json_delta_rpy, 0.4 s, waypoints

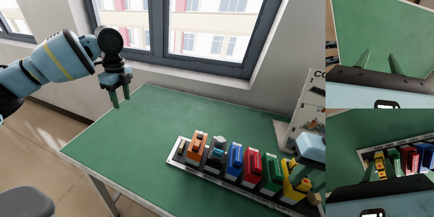R 496 -194 110, -1 0 -100, 1 100 0, 28. L 550 359 147, 0 0 -100, 100 -1 0, 53. Base. Camera 220 37 438, 73 34 -60, 42 -91 0

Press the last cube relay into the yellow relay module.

{"right": {"position": {"x": 0.3, "y": 1.2, "z": 21.1}, "grip": 0.62}, "left": {"position": {"x": -0.2, "y": -0.2, "z": 0.4}}, "base": {"forward": -0.1, "left": 0.0, "turn_left": 0.0}}
